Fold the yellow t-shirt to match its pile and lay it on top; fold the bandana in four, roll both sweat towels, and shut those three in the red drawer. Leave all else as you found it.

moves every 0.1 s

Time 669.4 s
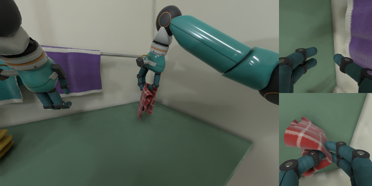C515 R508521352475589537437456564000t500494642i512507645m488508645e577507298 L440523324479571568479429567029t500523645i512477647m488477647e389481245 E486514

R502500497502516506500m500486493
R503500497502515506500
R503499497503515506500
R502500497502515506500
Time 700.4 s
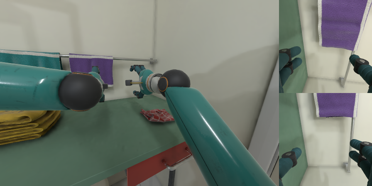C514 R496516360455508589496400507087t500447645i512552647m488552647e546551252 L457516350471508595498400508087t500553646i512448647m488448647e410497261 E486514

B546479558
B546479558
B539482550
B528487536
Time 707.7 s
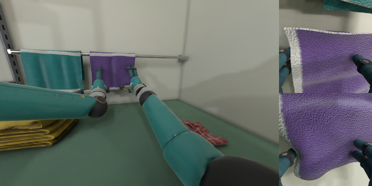C515 R485514388456471585513404474100t500441645i512558647m488558647e531535267 L449514378472472592508404473099t500559646i512443647m488443647e428504266 E486514

R501491497 L501491497501500500500
R501492496 L501493496
R501495497 L501496497
L500498499
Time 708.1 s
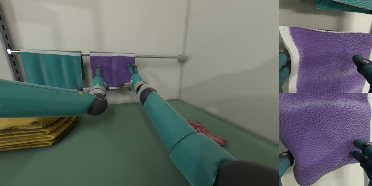C515 R485512387456472585513404475100t500441645i512558647m488558647e535537268 L450511377472471591508404472099t500559646i512443647m488443647e426503266 E486514

hold
hold
hold
hold
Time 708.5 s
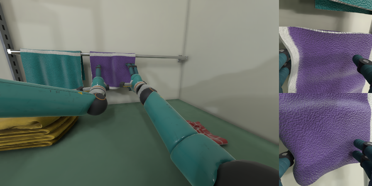C515 R485512387456471585513404474100t500441645i512558647m488558647e535537268 L449511377472471591508404472099t500559646i512443647m488443647e426503266 E486514

hold
hold
hold
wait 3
L500506501
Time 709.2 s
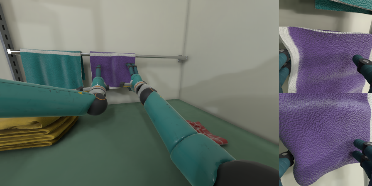C515 R485512387456471585513404474100t500441645i512558647m488558647e535537268 L449511377472471591508404472099t500559646i512443647m488443647e426503266 E486514

L500511501
L500513501
L500512500
L501511498
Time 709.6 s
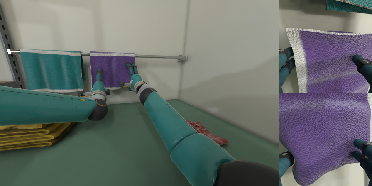C515 R485512387456471585513404474100t500441645i512558647m488558647e535537267 L449517377472471591508404472099t500559646i512443647m488443647e429505265 E486514

L501509496
L502505493
L502501489
L503500488e490497498
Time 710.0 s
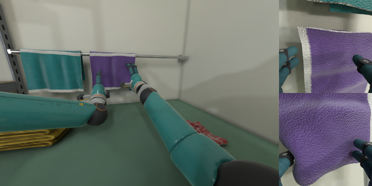C515 R485512387456471585513404474100t500441645i512558647m488558647e535537268 L450519373472471591508404472099t500559646i512443647m488443647e427507264 E486514

L503500488e491497498
R500500500 L504499488e492499497
L502498489
L502495492
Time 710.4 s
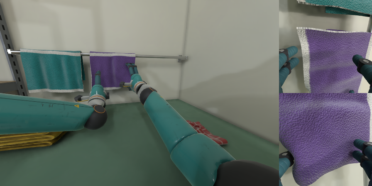C515 R485511387456471585513404474100t500441645i512558647m488558647e535537268 L452518368472471591508404472099t500559646i512443647m488443647e424506263 E486514

L502492495
L501493498
hold
hold
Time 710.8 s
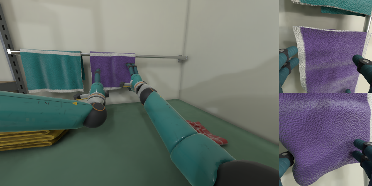C515 R485512387456471585513404474100t500441645i512558647m488558647e535537268 L452516367472471591508404472099t500559646i512443647m488443647e422505263 E486514

L499500504
L498500508
L498500510
L497500510
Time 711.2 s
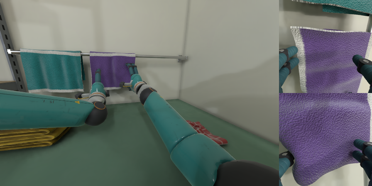C515 R485512387456471585513404474100t500441645i512558647m488558647e535537267 L451516371472471591508404472099t500559646i512443647m488443647e424505264 E486514

L497500510
L498500510
L498499510
L497499510
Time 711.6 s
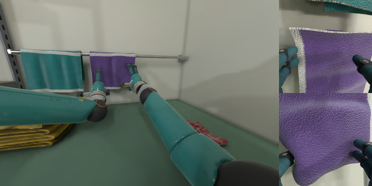C515 R485512387456471585513404474100t500441645i512558647m488558647e535537268 L450516375472471591508404472099t500559646i512443647m488443647e427505265 E486514

L497498509
L498496508
L499492506
L499491504
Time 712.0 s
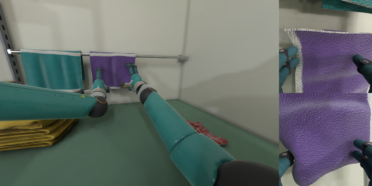C515 R485512387456471585513404474100t500441645i512558647m488558647e535537267 L449513378472471591508404472099t500559646i512443647m488443647e429504266 E486514

L499490502
L499491500
L500494500
hold
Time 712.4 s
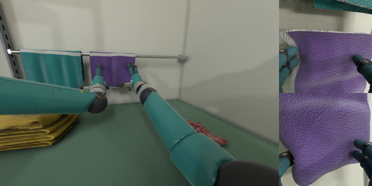C515 R485512387456471585513404474100t500441645i512558647m488558647e535537268 L449510378472471591508404472099t500559646i512443647m488443647e427502266 E486514

hold
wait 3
R500499500 L500497500
R500498500 L500493500
R500497501 L500491500
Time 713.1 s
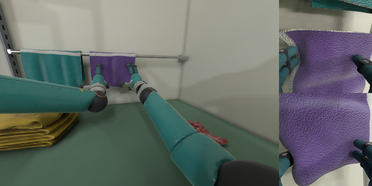C515 R485511387456471585513404474100t500441645i512558647m488558647e536537268 L449509378472471591508404472099t500559646i512443647m488443647e427501266 E486514

R500497501 L500492499
R499497500 L500493499
R500498500 L499493500
hold
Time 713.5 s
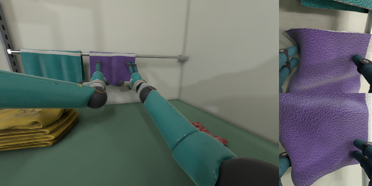C515 R485510387456471585513404474100t500441645i512558647m488558647e537537269 L449506378472471591508404472099t500559646i512443647m488443647e426499266 E486514

R500499500
hold
hold
hold
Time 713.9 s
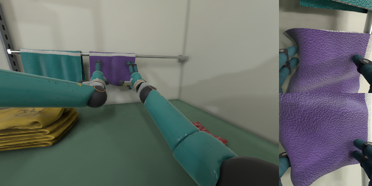C515 R485510387456471585513404474100t500441645i512558647m488558647e537537269 L449505378472471591508404472099t500559646i512443647m488443647e425499266 E486514

hold
hold
hold
hold
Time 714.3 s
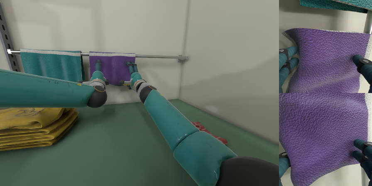C515 R485510387456471585513404474100t500441645i512558647m488558647e537537269 L449505378472471591508404472099t500559646i512443647m488443647e425499267 E486514

hold
R500501500t500507500i500495500m500496500 Lt500494500i500505500m500504500
R500502501t500514500i500489500m500489500 L500501501t500487500i500512500m500511500
R499502501t500512500i500489500m500489500 L500502501i500512500m500511500
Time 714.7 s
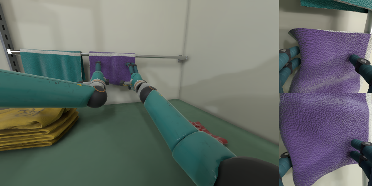C515 R485510388456471585513404474084t500451645i512551647m488551647e537537269 L449506379472471591508404472083t500550646i512450647m488449647e426499267 E486514

R499501501i500488500m500489500 L500502501i500512500m500511500
R500502501t500503500i500488500m500488500 L500502501t500496500i500512500m500511500
R500502501t500503500i500488500m500488500 L499501501t500497500i500512500m500511500
R500502501t500505500i500489500m500488500 L499502501t500494500i500510500m500512500
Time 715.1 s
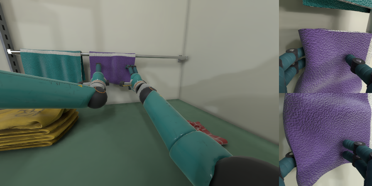C515 R485511388456471585513404474065t500456645i512537647m488537647e535537268 L449506379472471591508404472064t500544646i512464647m488462647e426500267 E486514

R500502501t500507500i500495500m500495500 L499502501t500493500i500505500m500505500
R500502502t500511500i500495500m500495500 L500502501t500489500i500504500m500505500
Rt500508499i500493499m500493499 L500501501t500492499i500507499m500507499
R499501501t500516497i500485497m500485497 L500501502t500484497i500515497m500515497
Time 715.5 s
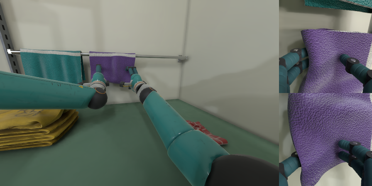C515 R485512389456471585513404474046t500466645i512529646m488529646e534536268 L449507379472471591508404472045t500533645i512471646m488471646e427500267 E486514

R499502501t500520495i500481496m500481496 L499502502t500481495i500519496m500519496
R500502501t500513497i500487497m500487497 Lt500488497i500513497m500513497
R500502501t500505500i500493500m500493500 L500502501t500496500i500507500m500507500
R500502501t500499502 Lt500501502m500502501
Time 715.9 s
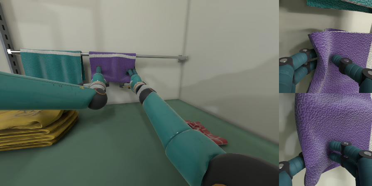C515 R485512389456471585513404474016t500481642i512514644m488514644e533535268 L449508380472471591508404472016t500520642i512486644m488486644e428501267 E486514

R500502501t500497502i500500502m500500502 L500502501t500503502i500500502m500500502
R500502501
R500502501t500498501 L500501501t500502501
Rt500498501 L500501501t500502501i500500501
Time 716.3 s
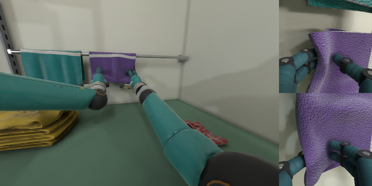C515 R485513389456471585513404474019t500479644i512514645m488515646e532535268 L448508380472471591508404472019t500522644i512486645m488485646e428501267 E486514

Rt500498501i500501501m500500501 Lm500499501
Rt500498501 Li500500501
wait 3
Rt500502500i500498500m500499500 Lt500499500i500501499m500502499
R500501500t500508498i500493498m500494498 L499501500t500492498i500506498m500507498
R500502500t500516494i500487495m500488495 Lt500485495i500512495m500513495
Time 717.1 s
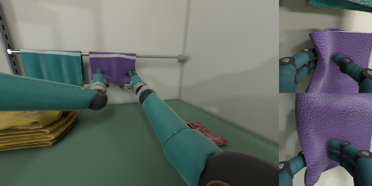C515 R485513389456471585513404474017t500479645i512513646m488514646e532535268 L448508381472471591508404472017t500521644i512487646m488486646e428501267 E486514

Rt500521491i500484493m500483493 L500502501t500480492i500515494m500516494
R500501501t500516493i500487495 L500502501t500484494i500513495m500513495
R500502501t500512495m500488495 Li500511496
R499503501t500512495i500490496m500487495 L499502501t500487494i500512496m500511496
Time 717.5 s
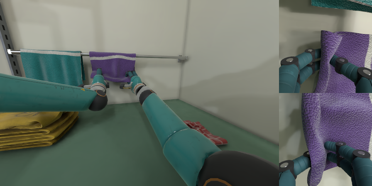C514 R485514390456471585513404474001t500489642i512506644m488508644e531535268 L448509381472471591508404472001t500512642i512494644m488494644e429501267 E486514

Ri500489496 L500502501t500486494i500512495
R500503500t500513494 L500502501i500512495
Ri500488495m500486494 Lt500485493m500511495
R501503501t500514494m500485494 L500501501i500513494m500512495
